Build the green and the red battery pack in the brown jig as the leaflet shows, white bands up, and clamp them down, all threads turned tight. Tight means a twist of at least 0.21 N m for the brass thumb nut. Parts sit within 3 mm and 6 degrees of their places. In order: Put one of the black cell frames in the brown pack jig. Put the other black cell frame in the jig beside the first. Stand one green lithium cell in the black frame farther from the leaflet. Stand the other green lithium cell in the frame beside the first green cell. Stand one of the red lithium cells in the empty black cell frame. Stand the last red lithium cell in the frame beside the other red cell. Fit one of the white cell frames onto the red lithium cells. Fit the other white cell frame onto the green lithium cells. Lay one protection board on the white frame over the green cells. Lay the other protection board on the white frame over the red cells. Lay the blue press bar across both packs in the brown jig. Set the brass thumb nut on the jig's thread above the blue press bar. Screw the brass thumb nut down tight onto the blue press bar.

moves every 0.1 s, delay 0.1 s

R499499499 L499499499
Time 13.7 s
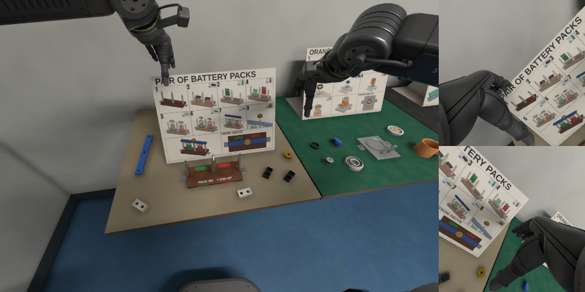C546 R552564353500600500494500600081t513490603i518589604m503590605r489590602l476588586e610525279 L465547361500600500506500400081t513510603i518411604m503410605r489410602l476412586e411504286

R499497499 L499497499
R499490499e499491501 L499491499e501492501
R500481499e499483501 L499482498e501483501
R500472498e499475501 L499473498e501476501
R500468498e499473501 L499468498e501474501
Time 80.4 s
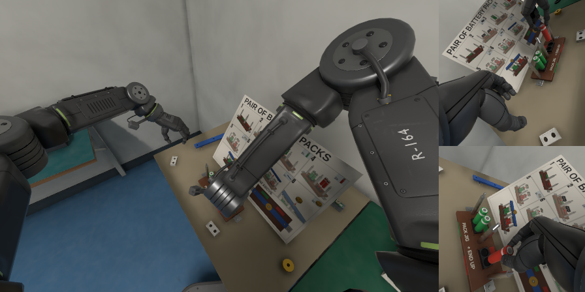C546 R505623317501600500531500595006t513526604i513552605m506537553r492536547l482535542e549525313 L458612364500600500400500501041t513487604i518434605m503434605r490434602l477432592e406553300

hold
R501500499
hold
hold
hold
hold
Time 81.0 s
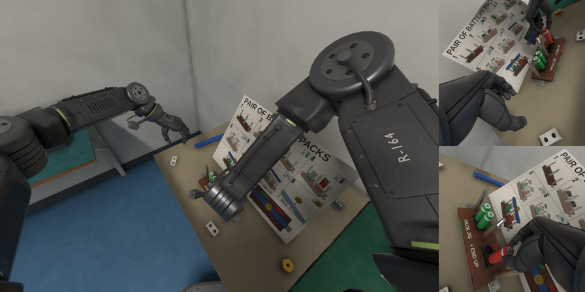C546 R505625317500600500532500595006t512526604i513552605m506537553r492536547l482535542e547529314 L458612364500600500400500501041t513487604i518434605m503434605r490434602l477432592e406553300

R502500499
hold
R502500499
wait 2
R501503500
R501508500
R501511500
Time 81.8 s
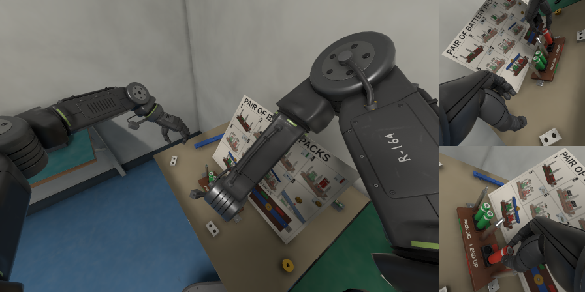C546 R505626317500600500532500595006t512526604i513552605m506537553r492536547l482535542e547530314 L458612364500600500400500501041t513487604i518434605m503434605r490434602l477432592e406553300

R501512499
R501508499
hold
R501501499
hold
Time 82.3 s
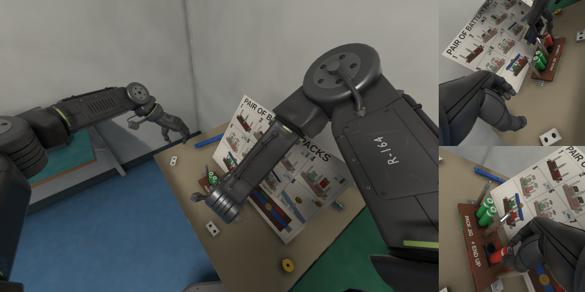C546 R506630317500600500532500595006t512526604i513552605m506537553r492536547l482535542e546533315 L458612364500600500400500501041t513487604i518434605m503434605r490434602l477432592e406553300

hold
Rt501506498i501494498
Rt501500500i500500501
Rt500499500i500501500
Rt500499500i500501500
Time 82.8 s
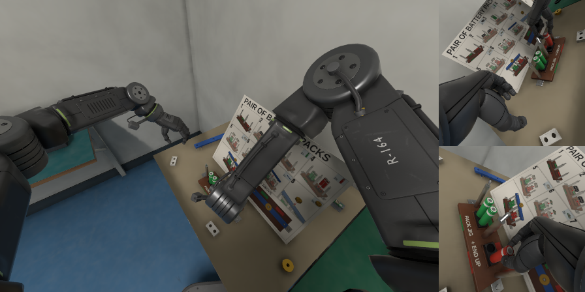C546 R506630317500600500532500595008t512525604i513553606m506537553r492536547l482535542e546533315 L458612364500600500400500501041t513487604i518434605m503434605r490434602l477432592e406553300

Rt500498500i500502499
Rt500497500i500503500
Rt500497500i500503500
Ri500503500m500500502r500500501l500500501
Rm500500505r500497503l501498504
Rt501499500r500498505l500499503
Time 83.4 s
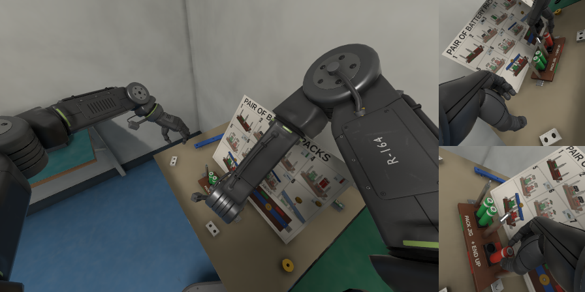C546 R506630317500600500532500595014t512521604i513557605m506537555r492535548l482534544e546533315 L458612364500600500400500501041t513487604i518434605m503434605r490434602l477432592e406553300

R501490499i500501500m500500505r500499503l501499505
R501474500m500500502r500500502e506477493
R504456504500498500500t500498500i499502500m500500502r500500502l500499503
R508443511500495500500i500502500m500500502
R514439519500492500500r500500502l500500501
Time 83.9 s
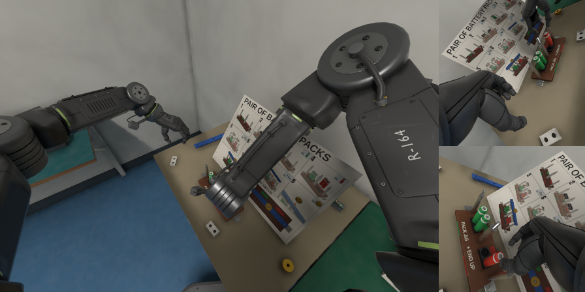C546 R506620318500600500531500595016t512520604i513559605m506537560r492534553l482533549e549526313 L458612364500600500400500501041t513487604i518434605m503434605r490434602l477432592e406553300

R520439527500489500500e554455470
R526443532500488500500m500500501r500500502e558462466
R532446534500489500500e561473464
R537450534500491500500e566491467
R540452534500493500500e567507470
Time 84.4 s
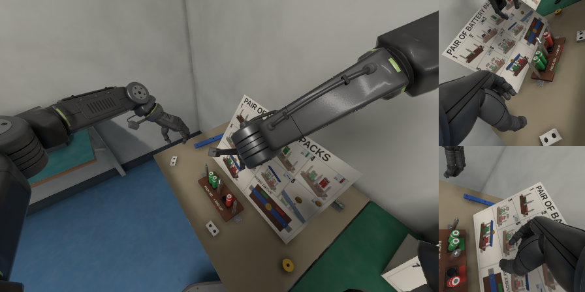C546 R518593332500600500515500599017t512519604i513560605m506537562r492534555l482533550e577507298 L458612364500600500400500501041t513487604i518434605m503434605r490434602l477432592e405553300

R543454534500494500500e562516472
R544455534500495499500e551515473
R545457534501494499500e544519476
R546460535501494499500e537519478
R550469535501492500500e533523481
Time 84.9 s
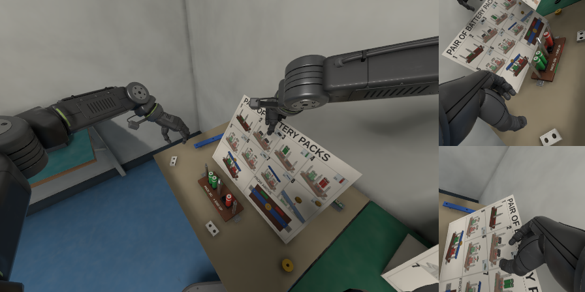C546 R536575347500600500506500600017t512519604i513560605m506537562r492534555l482533550e599514286 L458612364500600500400500501041t513487604i518434605m503434605r490434602l477432592e405553300

R555481535500489500500e531530484
R559497532500486499500
R560514529500484499500
R558528524501484499500
R554539521501484500500
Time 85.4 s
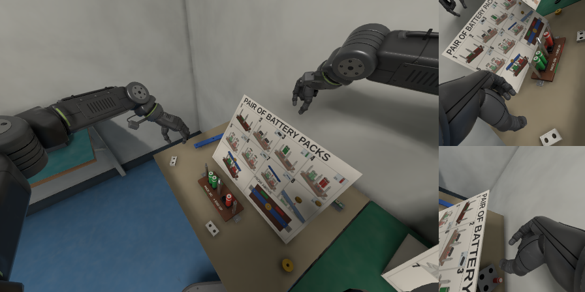C546 R560574361500600499486501599017t512519604i513560605m506537562r492534555l482533550e611528279 L458612364500600500400500501041t513487604i518434605m503434605r490434602l477432592e405553300

R549546517501485500500
R544553513501487499500
R538557510501490499500
R533561506501493499500
R528564504501494500500
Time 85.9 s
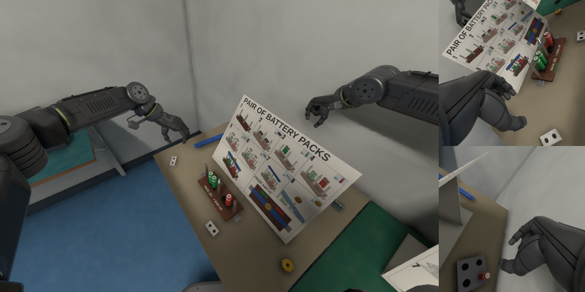C546 R579596367500600499469501595017t512519604i513560605m506537562r492534555l482533550e615540277 L458612364500600500400500500041t513487604i518434605m503434605r490434602l477432592e405553300

R526566502501495500500
R520563501
R513556500500498499500
R506542499
R501524498
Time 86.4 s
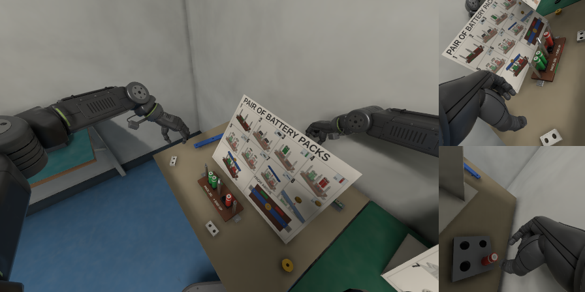C546 R587622368500600499464501593017t512519604i513560605m506537562r492534555l482533550e615549280 L458612364500600500400500500041t513487604i518434605m503434605r490434602l477432592e405553300

R499509498501500500500
hold
hold
hold
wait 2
R497499499
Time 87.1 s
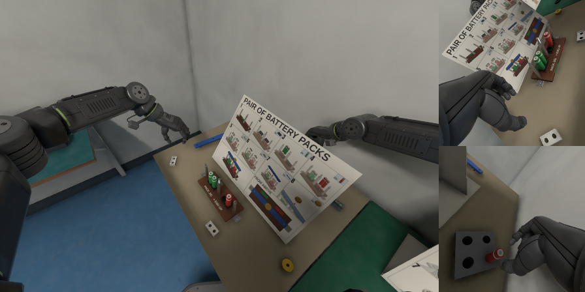C546 R588624368500600500464500593017t512519604i513560605m506537562r492534555l482533550e614550281 L458612364500600500400500501041t513487604i518434605m503434605r490434602l477432592e405553300

hold
R497498499
hold
hold
hold
R499507499e496500505
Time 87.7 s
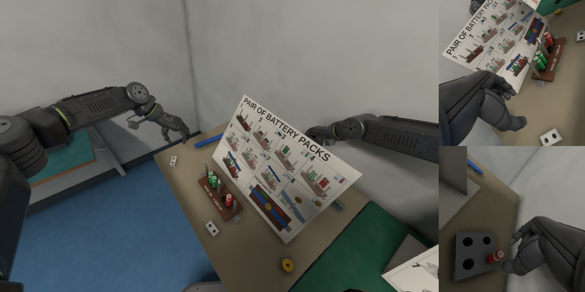C546 R587624368500600500464500593017t512519604i513560605m506537562r492534555l482533550e614550281 L458612364500600500400500501041t513487604i518434605m503434605r490434602l477432592e405553300

R498515500500499500500
R499520500
R499520500
R499513499
hold
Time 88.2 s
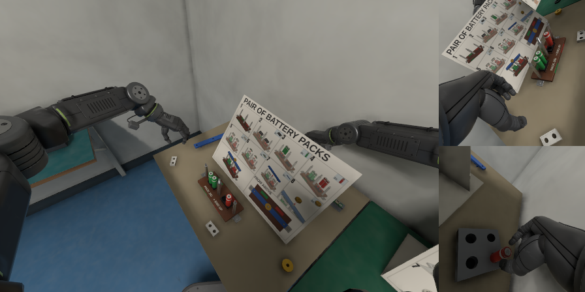C546 R587631369500600500463500593017t512519604i513560605m506537562r492534555l482533550e613552283 L458612364500600500400500501041t513487604i518434605m503434605r490434602l477432592e405553300

hold
Rt501502500i500498500
R499499499t501507500i500493500
Rt500504500i500495500
Rt500505499i500496499r500500499
Rt500500501i500499500r499500500
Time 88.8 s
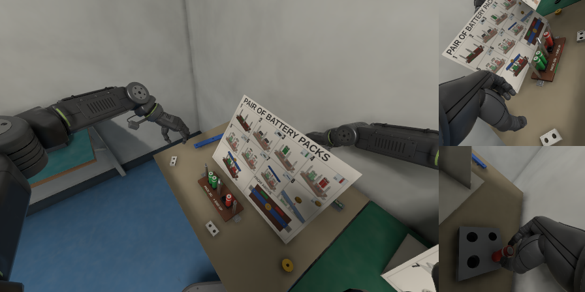C546 R587632369500600500463500593010t513523604i513555605m506537562r492534555l482533550e613553284 L458612364500600500400500501041t513487604i518434605m503434605r490434602l477432592e405553300

Rt500502501i500497501
Rt500503501r500500501
Rt500503500i500497500
Rt500506498i500495498
Rt501511496i502490496m500500498r500500498l500500498
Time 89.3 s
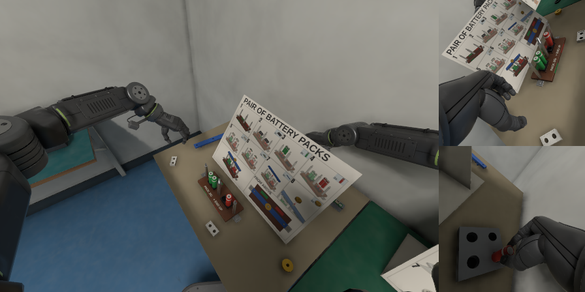C546 R587632369500600500463500593008t513525605i513553606m506537562r492534555l482533550e613553284 L458612364500600500400500501041t513487604i518434605m503434605r490434602l477432592e405553300

R499496499t501514495i502487495m500500497l501500498
R499482499t501513496r500500497
R499465499m500500497l501500498
R496448498r500500498e506481490
R492438497500501500500m500500497r500500498l500500498e506478489
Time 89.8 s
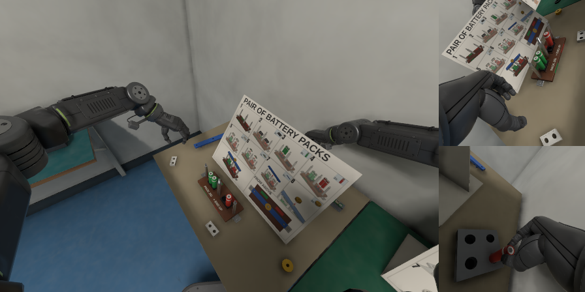C546 R587625369500600500463500593006t513526604i513552605m506537558r492534552l483533547e614549281 L458612364500600500400500501041t513487604i518434605m503434605r490434602l477432592e405553300

R489433496500502500500e505477489
R486431495m500500497r500500498l500500498
R485431495499503500500
R483431495499504500500m500500498r500500498l500501498
R479433493499508500500
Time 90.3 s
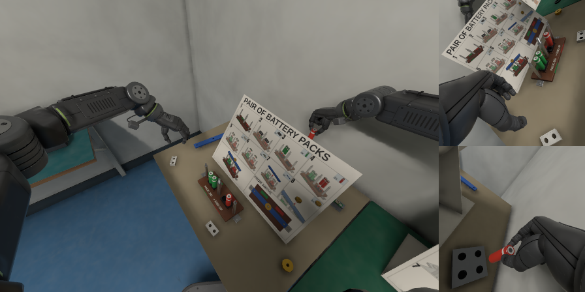C546 R582597368500600500466500594006t513526604i513552605m506537554r492533550l482533544e616541276 L458612364500600500400500501041t513487604i518434605m503434605r490434602l477432592e405553300

R474435491500511500500e495475500
R467440488500516500500m500501499r500501499l500501499
R463445486500520500500
R460452485500523500500
R459459485500524500500
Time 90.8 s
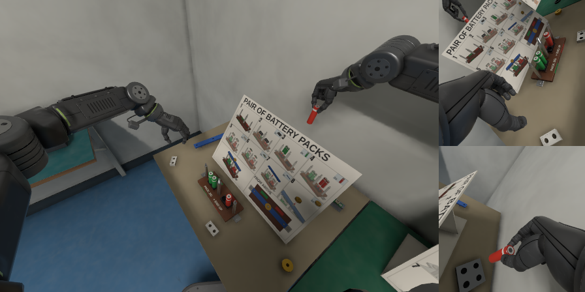C546 R572574364500600500483500599006t513526604i513552605m506538553r492534548l482535543e615533276 L458612364500600500400500501041t513487604i518434605m503434605r490434602l477432592e405553300

R456465483500524500500r499501499
R453471481499523500500e471464518
R446479477500521500500e464455516
R442488473500518500500e457449513
R441501470500513499500e456455512
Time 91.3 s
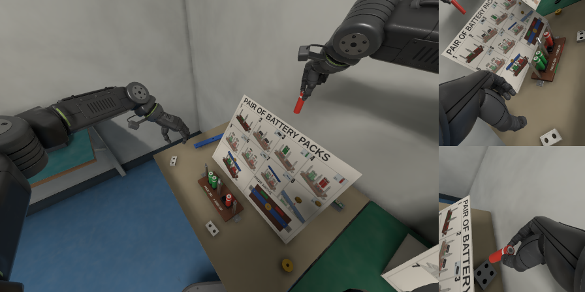C546 R553560357500600500517500599006t513526604i513552605m506538553r491535547l482535543e605519282 L458612364500600500400500501041t513487604i518434605m503434605r490434602l477432592e405553300

R442512468e455461511
R444523468499503500500e457472514
R447529469e458481517
R451536469499502501500
R454540469500503501500e455495523
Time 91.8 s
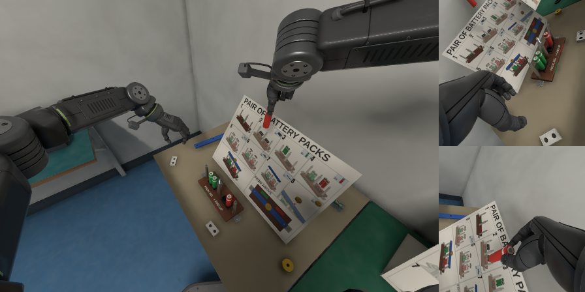C546 R528566345501600500529500596006t513526604i513552605m506538553r491535547l482535543e587503287 L458612364500600500400500501041t513487604i518434605m503434605r490434602l477432592e405553300

R459546470500506501500e446493521
R464550470500509501500e440496521
R470554472500513500500e439505525
R474556472500515500500e441517528
R478559474500516500500e444527529
